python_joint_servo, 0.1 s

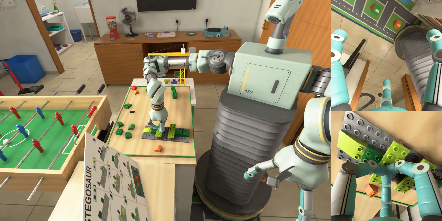R joints 50 78 -58 126 -135 108 77, 330 -389 43, 1 0 -100, -41 91 0, 0, tips 0 -7 131, 5 2 131, -6 2 131. L joints 111 26 -98 81 -110 117 -74, 529 139 261, 0 0 -100, 0 -100 0, 142, tips 0 82 147, 71 -41 147, -71 -41 147. Torso joints 291. Base. Camera 862 31 708, -64 -45 -62, -54 84 -5
right.servo_j([0.872, 1.366, -1.008, 2.205, -2.349, 1.881, 1.350])
right.gripper.move(0.000)
right.move_thumb(0.000, -0.007, 0.131)
right.move_index(0.005, 0.002, 0.131)
right.move_middle(-0.006, 0.002, 0.131)
left.servo_j([1.940, 0.446, -1.702, 1.410, -1.925, 2.040, -1.297])
left.gripper.move(0.142)
left.move_thumb(0.000, 0.082, 0.147)
left.move_index(0.071, -0.041, 0.147)
left.move_middle(-0.071, -0.041, 0.147)
torso.move(0.291)
base.move(0.000, 0.000, 0.000)

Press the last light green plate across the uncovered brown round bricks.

right.servo_j([0.869, 1.360, -1.017, 2.203, -2.356, 1.887, 1.350])
right.gripper.move(0.016)
right.move_thumb(0.000, 0.009, 0.119)
right.move_index(-0.018, -0.010, 0.111)
right.move_middle(0.017, -0.010, 0.111)
left.servo_j([1.941, 0.443, -1.703, 1.407, -1.925, 2.042, -1.299])
